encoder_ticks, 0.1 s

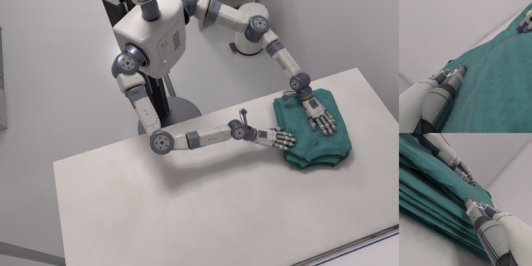R joints 59 28 -73 81 28 -33 41, 700 -40 18, 35 19 -91, 80 44 40, 28, tips 56 104 74, 27 141 100, 5 152 104, -17 143 100, -40 123 85. L joints 73 21 -90 42 101 -15 -19, 818 138 19, 36 -18 -92, -82 42 -40, 29, tips 56 -104 74, 27 -143 98, 4 -153 102, -18 -146 94, -40 -122 86. Torso joints 634. Base. Camera 810 -722 1333, -29 37 -89, 83 56 -4
2716,2367,1218,2971,2364,1674,2517,28,56,104,74,27,141,100,5,152,104,-17,143,100,-40,123,85,2882,2288,1022,2532,3195,1882,1835,29,56,-104,74,27,-143,98,4,-153,102,-18,-146,94,-40,-122,86,634,0,0,2048

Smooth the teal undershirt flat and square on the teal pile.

2759,2365,1194,2967,2450,1631,2479,21,56,104,74,27,138,102,5,143,112,-17,138,104,-40,123,85,2909,2282,1006,2522,3188,1822,1864,12,56,-104,75,27,-141,99,4,-141,113,-18,-145,95,-40,-122,86,634,0,0,2048
